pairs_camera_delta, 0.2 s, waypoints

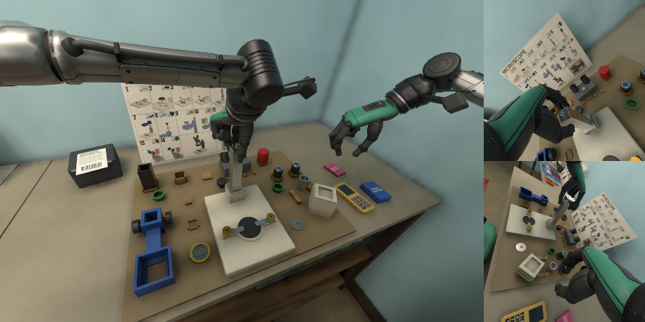R 279 -27 483, -4 79 61, -97 -17 16, 28, tips 15 25 124, 24 68 126, 6 68 125, -10 40 66, -21 39 60. L -14 -23 439, -6 79 61, 37 59 -72, 34, tips 15 -23 124, 23 -71 126, 7 -71 126, -10 -41 62, -22 -39 56. Base. Head -14 26. Camera 441, 5 -79 -61

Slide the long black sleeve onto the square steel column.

R: position x=+0 y=+0 z=+0 grip=+1 thumb thumb_x=+0 thumb_y=+0 thumb_z=+0 index index_x=+0 index_y=+0 index_z=+0 middle middle_x=+0 middle_y=-1 middle_z=+0 ring ring_x=+0 ring_y=+0 ring_z=+0 little little_x=+0 little_y=+0 little_z=+0 | L: position x=+1 y=-16 z=-12 grip=+1 thumb thumb_x=+0 thumb_y=+0 thumb_z=+0 index index_x=+0 index_y=+0 index_z=+0 middle middle_x=+0 middle_y=+0 middle_z=+0 ring ring_x=+0 ring_y=+0 ring_z=+3 little little_x=+1 little_y=+0 little_z=+4 | base forward=+0 left=+0 turn_left=+0.0 | head pan=+0.1 tilt=+0.0
